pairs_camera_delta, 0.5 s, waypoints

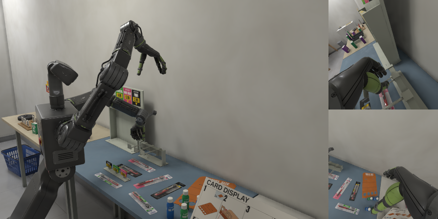R -64 -176 1488, 1 97 25, 89 -12 43, 96, tips 15 -12 123, 21 106 124, 4 106 125, -13 107 122, -28 104 102. L -148 188 2080, 19 91 38, 61 20 -77, 18, tips 15 -31 125, 21 -64 125, 3 -64 125, -12 -65 121, -28 -67 109. Base. Camera 863, -1 -97 -26

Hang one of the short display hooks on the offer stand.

R: position x=+0 y=+0 z=+0 rotation rx=+0.1 ry=+0.0 rz=+0.0 | L: position x=-5 y=+5 z=+9 rotation rx=+0.9 ry=-1.5 rz=-1.5 grip=+2 thumb thumb_x=+0 thumb_y=+2 thumb_z=+0 index index_x=+0 index_y=-1 index_z=+0 middle middle_x=+0 middle_y=+0 middle_z=+0 ring ring_x=+0 ring_y=+0 ring_z=+0 little little_x=+0 little_y=+0 little_z=+0 | base forward=+0 left=+0 turn_left=+0.0
